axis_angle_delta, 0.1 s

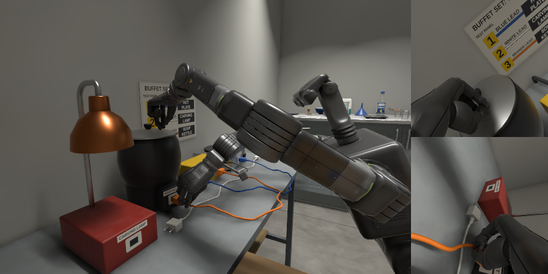R 626 201 44, 47 -18 -87, 36 93 -1, 2, tips 15 34 125, 22 51 126, 7 52 124, -10 40 64, -21 39 58. L 740 146 286, 32 -12 -94, -88 34 -34, 0, tips 16 -48 117, 29 -52 126, 5 -39 120, -10 -42 60, -21 -40 54. Base. Camera 332 819 379, 34 -93 -17, -94 -34 -2

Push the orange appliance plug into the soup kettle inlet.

right position: 0.8 -0.5 0.0; rotation: -0.07 0.05 -1.00 0.5; gripper: 0.0; thumb: 0.5 3.6 -1.7; index: -0.4 -1.8 -0.9; middle: -0.3 -1.5 -0.9; ring: 0.0 0.0 -0.3; little: 0.1 0.0 -0.1
left position: 0.0 0.1 -1.3; rotation: -0.01 1.00 0.07 0.1; thumb: -0.6 0.7 0.2; index: -0.1 0.0 0.0; middle: -0.1 -1.0 0.5; ring: 0.0 0.0 0.0; little: 0.0 -0.1 0.0
base: 0.0 0.0 0.0
